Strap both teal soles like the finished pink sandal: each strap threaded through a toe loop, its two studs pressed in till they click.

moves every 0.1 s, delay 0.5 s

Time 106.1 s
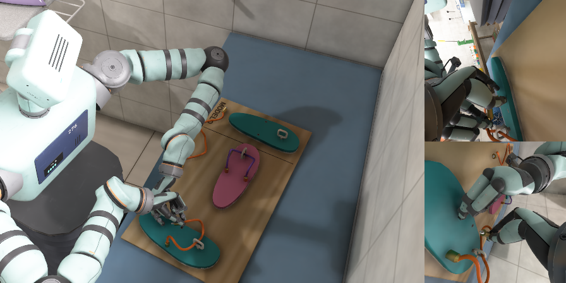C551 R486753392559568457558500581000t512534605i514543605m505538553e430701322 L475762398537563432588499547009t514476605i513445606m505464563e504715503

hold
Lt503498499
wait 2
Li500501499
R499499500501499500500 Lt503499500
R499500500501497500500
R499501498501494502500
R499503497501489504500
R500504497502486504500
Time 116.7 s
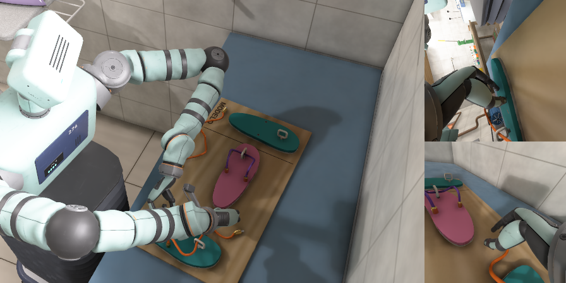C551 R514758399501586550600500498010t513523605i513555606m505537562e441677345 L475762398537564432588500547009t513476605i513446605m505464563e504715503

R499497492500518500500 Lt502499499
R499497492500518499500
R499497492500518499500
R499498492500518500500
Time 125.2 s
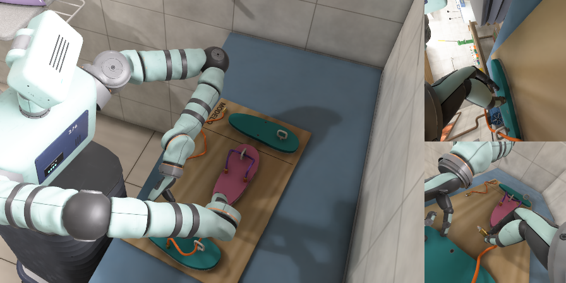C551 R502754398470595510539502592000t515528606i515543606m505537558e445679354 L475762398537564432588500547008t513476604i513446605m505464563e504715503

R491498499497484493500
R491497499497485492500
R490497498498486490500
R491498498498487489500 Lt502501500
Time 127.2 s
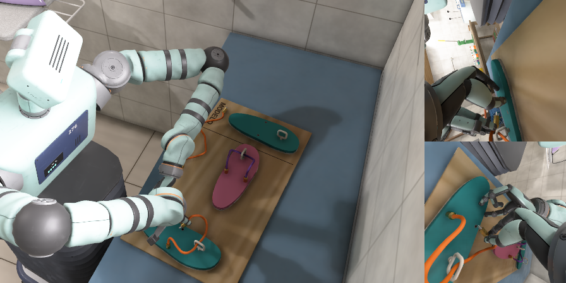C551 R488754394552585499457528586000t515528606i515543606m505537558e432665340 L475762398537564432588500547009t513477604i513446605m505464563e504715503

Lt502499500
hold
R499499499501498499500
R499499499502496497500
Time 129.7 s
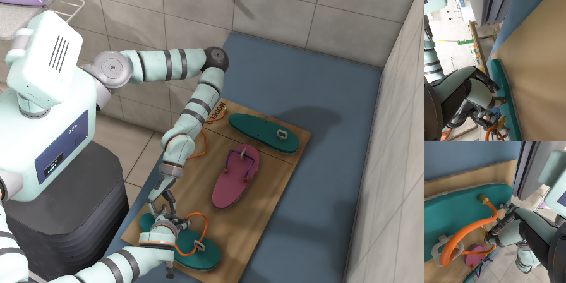C551 R487755393569551552429537560000t515528606i515543606m505537558e422693316 L475762398537564432588500547009t513476605i513446605m505464563e504715503

hold
hold
hold
R499499500
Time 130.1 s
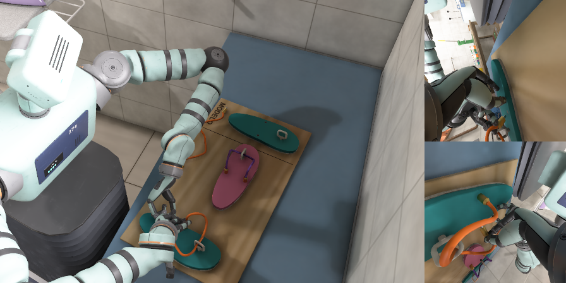C551 R486756393569549552429536560000t515528606i515543606m505537558e421694316 L475762398537564432588500547008t513476604i513446605m505464563e504715503

R498500500
R498501501
R498502501
R498502500
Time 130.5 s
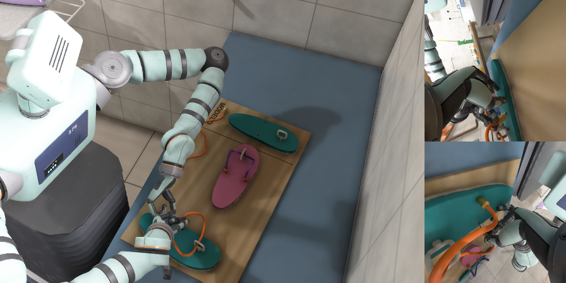C551 R485756394571546554430536561000t515528606i515543606m505537558e420697314 L475762398537564432588500547008t513476604i513446605m505464563e504715503

R498502500
Lt502501500
R498501499
hold
Lt500501500
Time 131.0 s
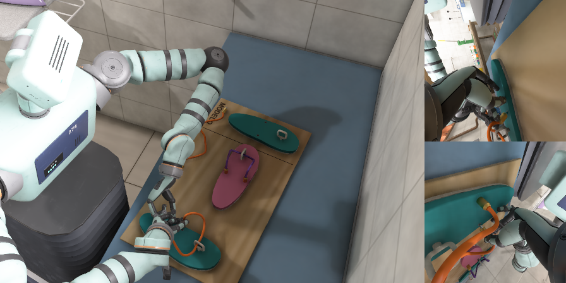C551 R485757394571546554430536561000t515528606i515543606m505537558e420697314 L475762398537564432588500547008t513476604i513446605m505464563e504715503

Rm500500501
hold
hold
R498500499499500500500 Lt499500500
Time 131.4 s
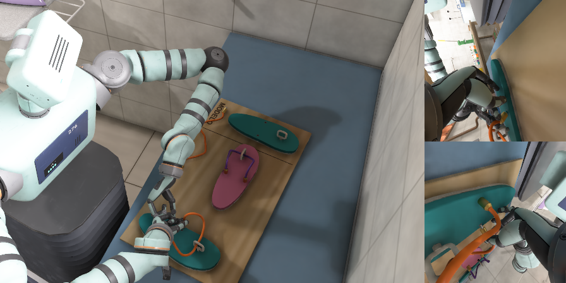C551 R485758394571545554430536561000t515528606i515543605m505537558e420698314 L475762398537564432588500547008t514476604i513446605m505464563e504715503

R497499498498500501500
R496498496498500502500
R496497494497500502500
R495497494496500502500
R495498494496500502500
R496498496
R497499497499500501500
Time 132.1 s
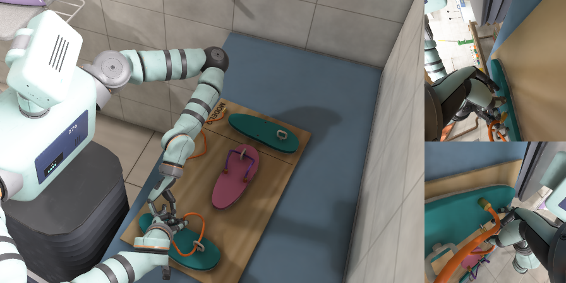C551 R485757394571546554430537561000t515528606i515543605m505537559e420697315 L475762398537564432588500547009t513476604i513446605m505464563e504715503

R498499498499500501500
hold
hold
hold
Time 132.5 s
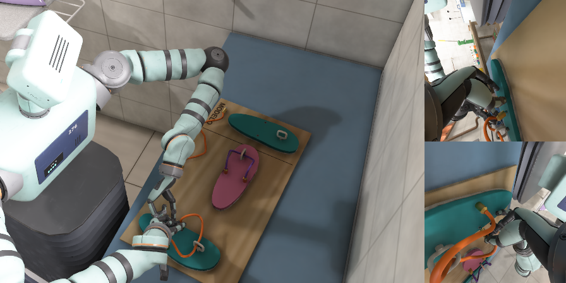C551 R483757392569551551428538559000t514528606i515543605m505537559e420693315 L475762398537564432588500547009t513476604i513446605m505464563e504715503

R499500499
R498501498
R498503498
R499504499
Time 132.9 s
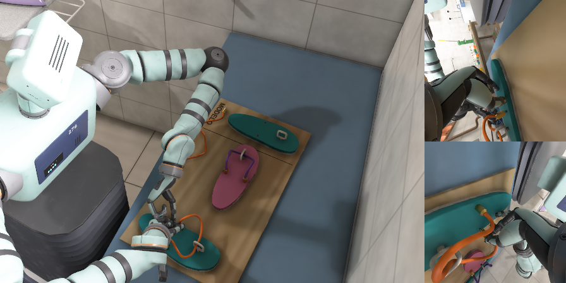C551 R482757391568552551428538558000t514528606i515542605m505537559e419692315 L475762398537564432588500547009t513476604i513446605m505464563e504715503

R500505499
R500503500t502511497i500494497
R499501501t502511497i500493497
Rt503512497i501492497
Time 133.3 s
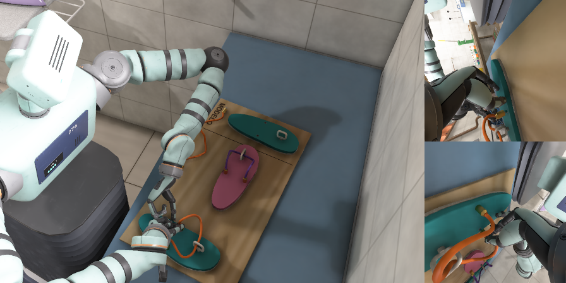C551 R482757391568552551428538558000t513528606i515542605m505537559e419692314 L475762398537564432588500547009t513476604i513446605m505464563e504715503

Rt503513496i502490496 Li500499501
Rt503513496i502489495m500500499
Rt504515495i502488494
Rt505516495i503487494
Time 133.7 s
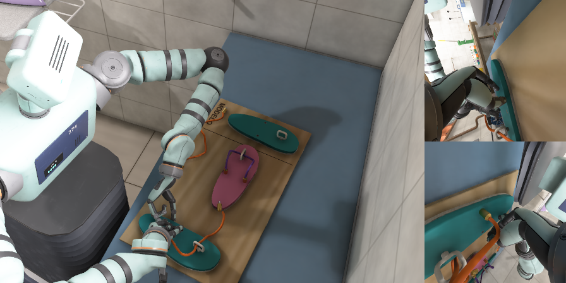C551 R482759390568553551428538558000t511532604i515539604m505537559e419693314 L475762397537564432588500547009t513476604i513446605m505464563e504715503

Rt505517494i502486493
R499498500t506517494m500500499 Li500500499
R499495500t506519493i503485492e502497502
R500491501500501500500t507519492i503484491
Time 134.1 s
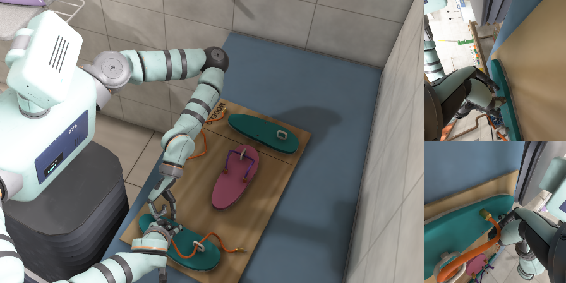C551 R482759390568553551428538558000t509534604i515539604m505537559e419693314 L475762398537564432588500547009t513476604i513446606m505464563e504715503

R501486502500503502500t507518492i503484491m500500499
R501484502500504505500
R502486502500507508500t506505498i501497498m500500501
R504489502500510511500t505491502i498513503m500500502
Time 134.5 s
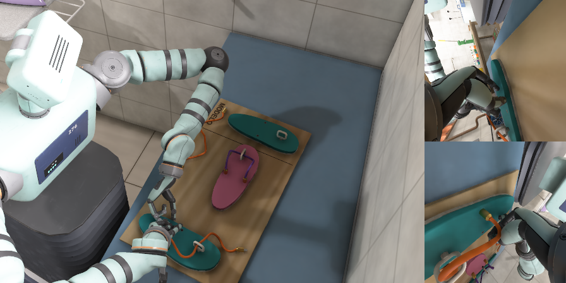C551 R482759390568553551428538558000t508536604i515538604m505537558e419693314 L475762398537564432588500547009t513476604i513445606m505464563e504715503

R505490502500512513500t504481504i497521504m500501503 Li500500501
R505491501500513513500t504481504i497524504m500500502
R505492502500512513500i498523505m500499504
R505492502500512513500
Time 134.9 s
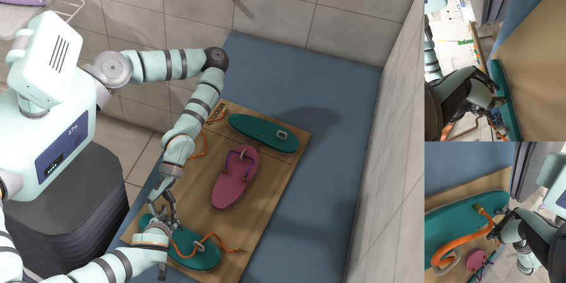C551 R483755391568555548429535561000t508543601i516531601m505537557e420688316 L475762397537564432588500547009t513476604i513446605m505464563e504715503

R504492501500513513500t501496500i500504501m500500502
R505492501500513513500 Li500499500
R505492501500512513500i499500500
R505492501500512513500
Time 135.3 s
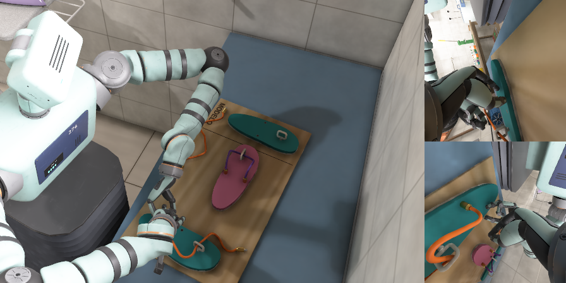C551 R485751391564568536435522573000t508533603i514543603m505538559e422682319 L475762398537564432588500547009t513476604i513446605m505464563e504715503

R505493501500513513500t501500500
R506493501501513512500
R506494500501513512500
R506496500501514511500
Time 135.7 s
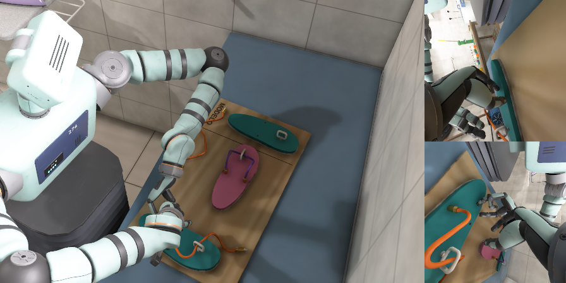C551 R488749391554580524447510584010t512523605i514556605m505537562e425677324 L475762398537564432588500547009t513476604i513446606m505464563e504715503

R506497500502515510500
R506497499502515510500
R506497499502514510500
R506498499502514510500
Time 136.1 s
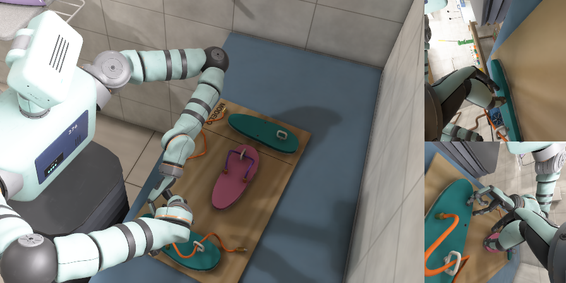C551 R490746391541590516464500593010t512523605i513556605m505537562e428673329 L475762398537564432588500547009t513476604i513446605m505464563e504715503

R506498499501515510500
R506498499501515510500
R506498499502515510500
R506497498502515510500
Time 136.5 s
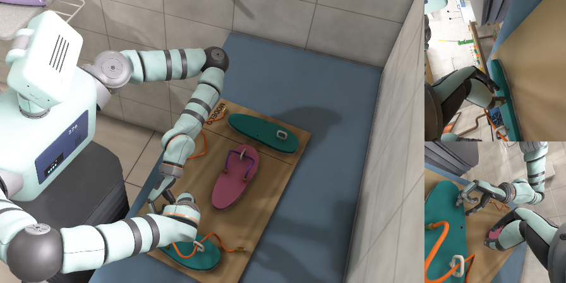C551 R493745391528596510486494599010t513523605i513556605m505537562e430671332 L475762398537564432588500547009t513476604i513446605m505464563e504715503

R506497498502515510500
R505498499502514511500
R506498499502514510500
R506498498501515510500
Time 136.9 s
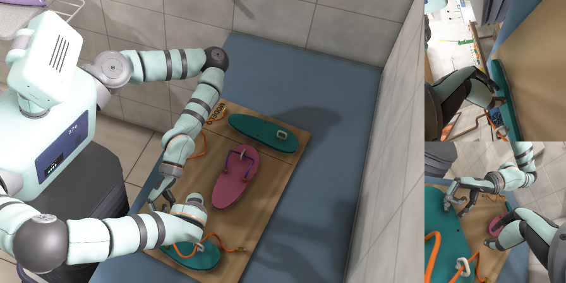C551 R496745391514599508510491599010t513523605i513556605m505537562e432669336 L475762398537564432588500547009t513476604i513445605m505464563e504715503

R506498498501515510500
R506498498502515510500
R505499497503515509500
R504499497503515507500
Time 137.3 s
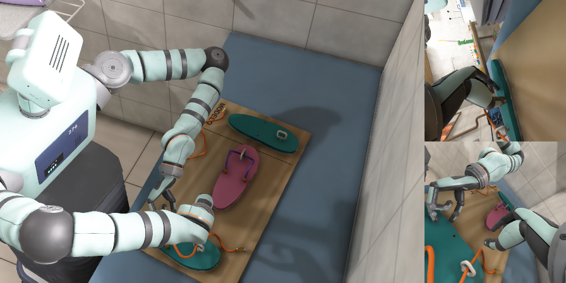C551 R499745390499600509534492594010t513523605i513556605m505537562e434668340 L475762398537564432588500547009t513476604i513445605m505464563e504715503

R504499496504516504500
R503499495505517502500 Li499499499
R502500495505517502500
R502500495505518501500
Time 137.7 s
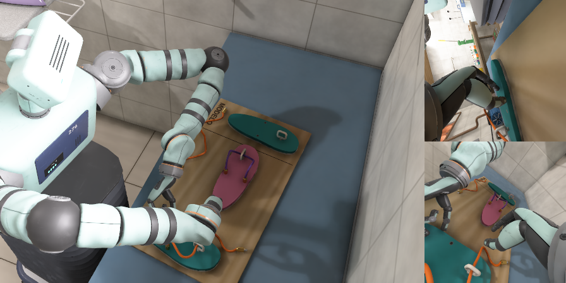C551 R502744389485598514556497583010t513523605i513556605m505537562e436667344 L475762398537564432588500547009t513476604i513445605m505464563e504715503

R502500494506518501500 Li500500501
R502500495506517501500
R502500495505517501500
R501500495505517501500
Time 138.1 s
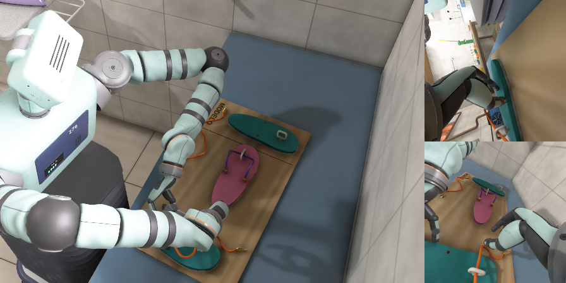C551 R504745388482595524575498567010t513523605i513556605m505537562e435667343 L475762398537564432588500547009t513476604i513445605m505464563e504715503

R502500495505517501500
R502501495505517501500
R502500495506517501500
R502500495506517502500
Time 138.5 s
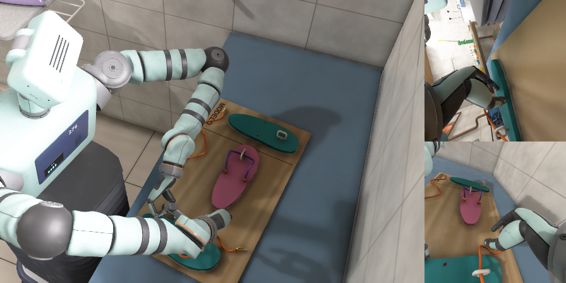C551 R506745386488592537590495543010t513523605i513556605m505537562e433666340 L475762398537564432588500547009t513476604i513445605m505464563e504715503

R501501496505517502500 Li500500499
R502500496505518501500
R502500496505518501500
R501501496505517501500
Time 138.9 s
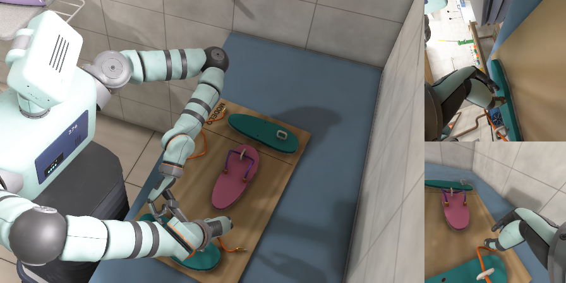C551 R507746384497589546598494518010t513523605i513556605m505537562e431666337 L475762398537564432588500547009t513476604i513445606m505464563e504715503

R502501496504517500500e500512491
R502503495503518500500e500517488
R502505495502518500500e501520489 Li500500501
R503507496501518500500e505524492
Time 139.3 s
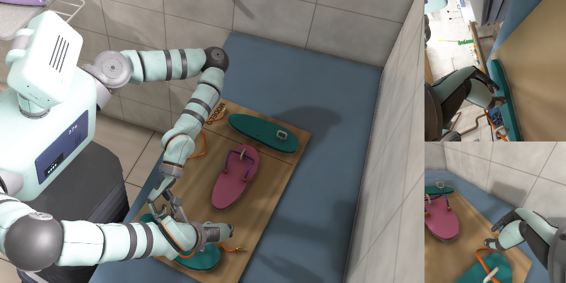C551 R509746383508585553599497490010t513523605i513556605m505537562e429667335 L475762398537564432588500547009t513476604i513445605m505464563e504715503

R504508496501518500500e506522495
R503508496500518500500e507523497
R503507495499518500500e508527498
R503507495500518499500e509528500
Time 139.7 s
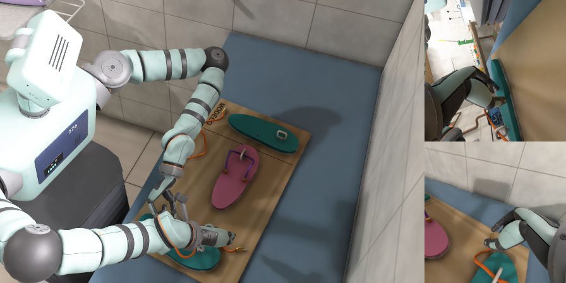C551 R511748380522581554593499463010t513523605i513556605m505537562e429671331 L475762398537564432588500547009t513476604i513445605m505464563e504715503

R503507496500517499500e509527502
R503506496500516499500e509523505
R502504497499512500500e507516505
R501503498499508500500e505513504
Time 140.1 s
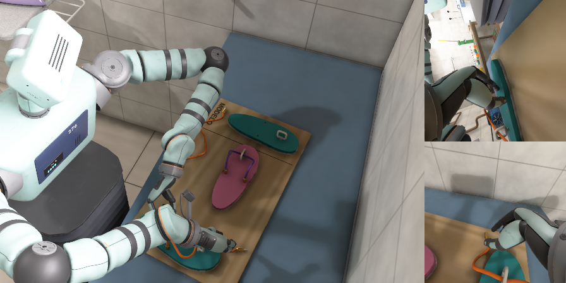C551 R513752378535581547579501439010t513523605i513556605m505537562e431681328 L475762398537564432588500547009t513476604i513445606m505464563e504715503

R500501499 Li500500499
Re500509499
R499499500500501500500
hold
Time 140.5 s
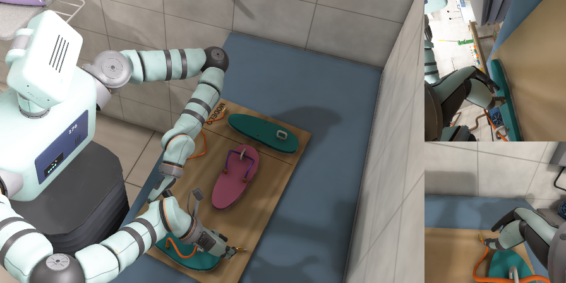C551 R516755376547581536560500420010t513523605i513556605m505537562e434692329 L475762398537564432588500547009t513476604i513445606m505464563e504715503

R499498500
hold
Li500500501
hold
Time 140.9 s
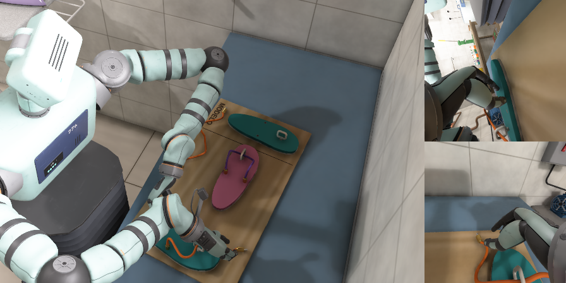C551 R516756376549581532555500416010t513523605i513556605m505537562e435696329 L475762398537564432588500547009t513476604i513445605m505464563e504715503

R498499500500500499500
R499501501501502498500
R500504503502504497500e501524499
R500506504502506496500e497549496 Li500499500
R500508504502508495500e494564500
R500509503503509494500e492566507
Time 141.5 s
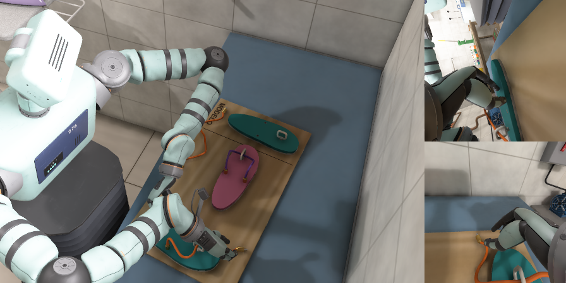C551 R516757375549581531554500416010t513523605i513556605m505537562e436696329 L475762398537564432588500547009t513476604i513446605m505464563e504715503

R500510503503509494500e492558512
R501510503502507495500e494544514
R502509503501505496500e496529513
R503509502e498518510
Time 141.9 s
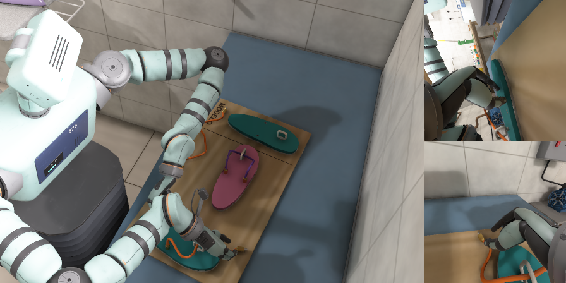C551 R517759377555578530548500412010t513523605i513556605m505537562e435707329 L475762398537564432588500547009t513476604i513446605m505464563e504715503

R503507502500501499500e499512508
R501504501e499510506
R500502500e498507503
hold
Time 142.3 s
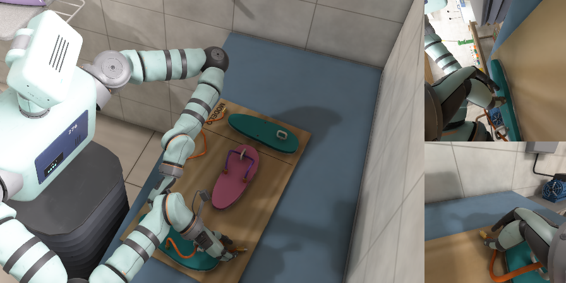C551 R518764378564573526537500407010t513523605i513556605m505537562e432731333 L475762398537564432588500547009t513476604i513446605m505464563e504715503

hold
hold
Rt499505500i500498500
L499499500
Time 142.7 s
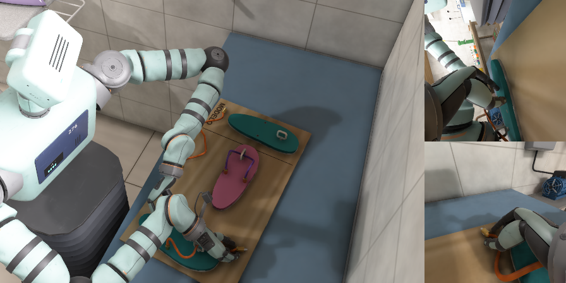C551 R519767379565572525536500407010t513523605i513556605m505537562e431738336 L475762398537564432588500547009t513476604i513446605m505464563e504715503

Rt499506500
Rt499507499i500498500
Rt499508499 Li499499500
Ri500498500
Rt499507499i500498500
Rt498507499i500498500
Rt498507499i500498500 Li500501500
Ri500497501
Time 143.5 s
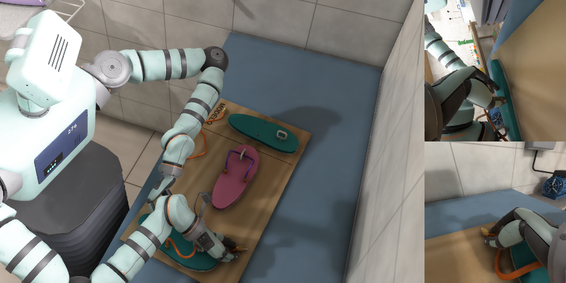C551 R519767379565572525536500407007t514526605i513554605m505537562e431739337 L475762398537564432588500547009t513476604i513445605m505464563e504715503

Rt498507500
Rt498507499i500496500
Rt498508499i500494500
Ri501493499
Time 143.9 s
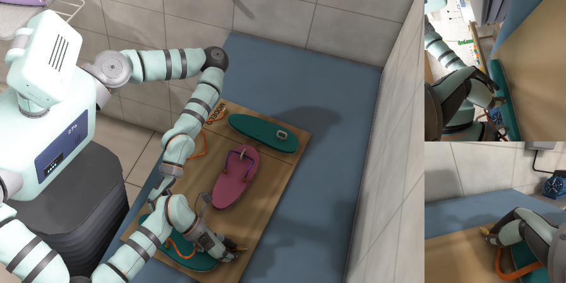C551 R520767379565572525536500407001t515531605i513552605m505537562e431739337 L475762398537564432588500547010t513476604i512445605m505464563e504715503

Rt499512497i501493498
Rt499515495i502490496m500500498
hold
Rt499514496m500500497
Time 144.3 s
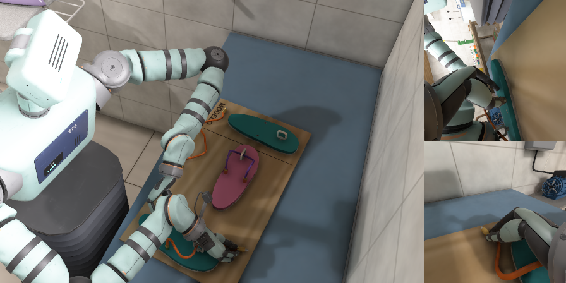C551 R520767379565572525536500407000t515534606i513550606m505537562e431739337 L475762398537564432588500547009t513476604i513445605m505464563e504715503

hold
hold
R499497501
R498493501m500499500e499504503
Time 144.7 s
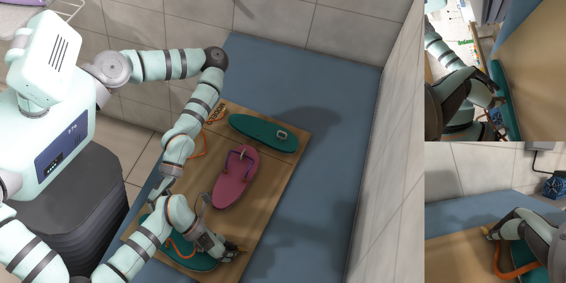C551 R519767379565572525536500407000t514534606i513549606m505537562e431739337 L475762398537564432588500547009t513476604i513445605m505464563e504715503

R498488503500497500500e497508503
R496486505500494500500t499514496i501487496m500499499e496508500
R496488505500490500500t499515495i502486495m500500498e494505496
R497491505500486500500t500516495i503485495m500500497e492503493
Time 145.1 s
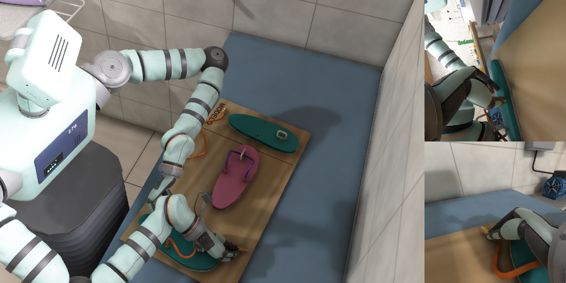C551 R519767379565572525536500407000t515535606i513550606m505537559e431739337 L475762398537564432588500547009t513476604i513445605m505464563e504715503

R498493505499484500500t499513496i502488496e492500491
R498494506499483500500t499515495i502487496
R498494506500482501500t499516495i502486495m500500499
R498494506500482501500t500517494i503485495m500500498
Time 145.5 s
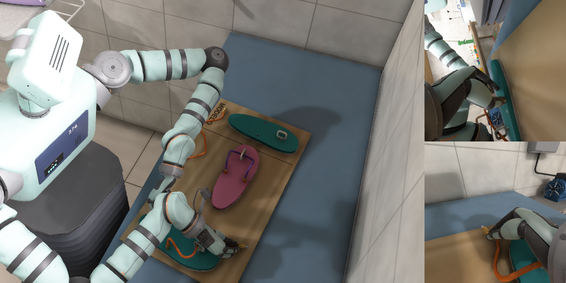C551 R519763380564572528540500408000t514535606i513550606m505537559e430741337 L475762398537564432588500547009t513476604i513445605m505464563e504715503

R498493506500482500500t500518494i503484494
R498494506499481500500t499519493i502483493
R497495506499481501500t499518494i501483494
R497494505499482501500t498513496i500488496m500500501
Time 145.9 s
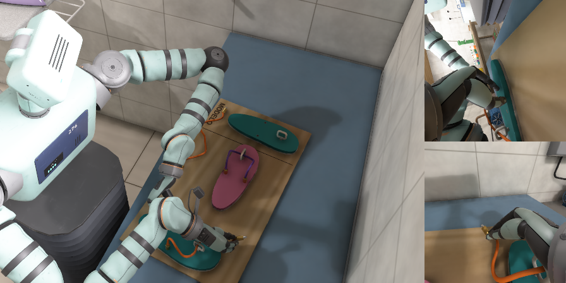C551 R518760383555573541560499420000t514535606i513550606m505537556e427741333 L475762398537564432588500547009t513476604i513446605m505464563e504715503

R496495506500482500500t499514496i502487496m500500502
R495496506500482500500t499513496i502488496m500500503
R495497506499482501500
R495497506499482500500m500499502e505481496
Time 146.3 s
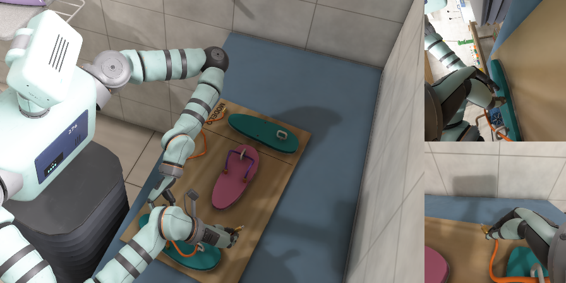C551 R517758387541574554580499440000t515536606i515550607m505537555e425736328 L475762398537564432588500547009t513476604i513446605m505464563e504715503

R495496506499482500500e505483498 Li501499499
R495496506499482500500
R495497507499483500500
R496497507499484500500
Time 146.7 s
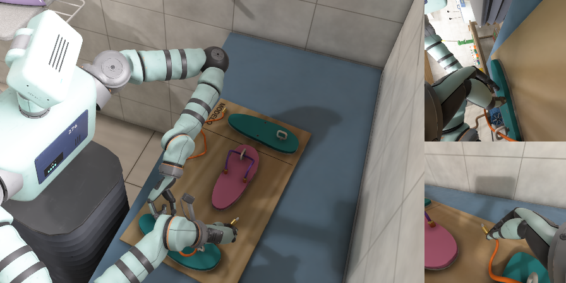C551 R515757390524575562594499465000t514536606i513550606m505537556e425729324 L475762398537564432588500547009t513476604i513446605m505464563e504715503

R496497505499488500500 Li500500501
R497497503499492500500m500500499
Li499500501
R498499501500499500500
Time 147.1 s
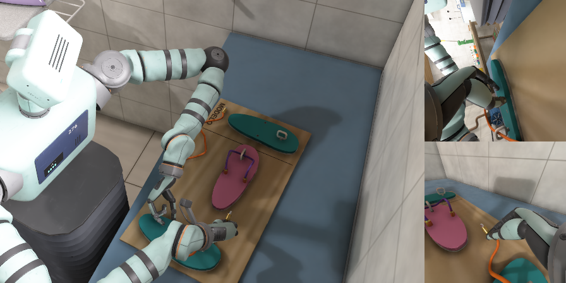C551 R513756393506576565600499492000t514535606i513550606m505537558e427722323 L475762398537564432588500547009t513476604i513445605m505464563e504715503

hold
hold
R497498500498498499500
R496497501496495498500
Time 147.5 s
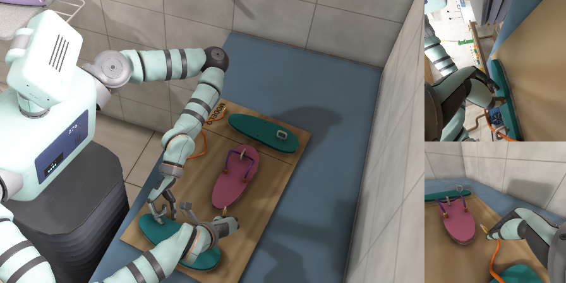C551 R512755395494577564599499511000t514535606i513550606m505537558e429722324 L475762398537564432588500547009t513476604i513445605m505464563e504715503

R495497502494492497500
R494496503492489496500
R492496503490488495500
R492496503490487494500
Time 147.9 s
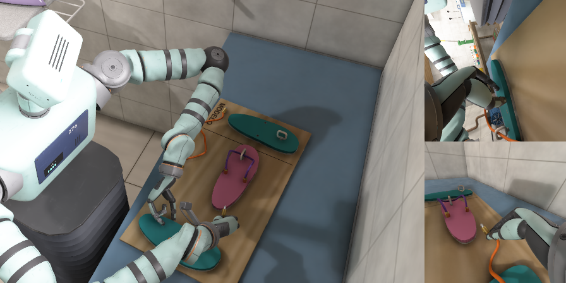C551 R512756395493577564599499512000t514535606i513550606m505537557e429722325 L475762398537564432588500547009t513476604i513445605m505464563e504715503

R492496503490486494500
R492495504489487495500
R492495504489487495500
R491496504490487495500
